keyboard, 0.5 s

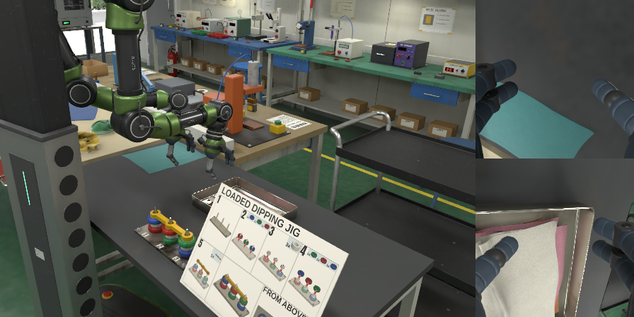R -46 704 1481, 23 93 28, 58 -37 73, 70, tips 0 -44 146, 12 43 147, -12 43 147. L -207 704 1606, 23 93 28, -57 37 -73, 70, tips 0 44 145, 12 -43 146, -12 -43 146. Base. Camera 814, 1 41 91, 100 -2 0

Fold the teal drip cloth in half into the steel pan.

R> a36 r1 w73 e3 L> a30 w81 e3
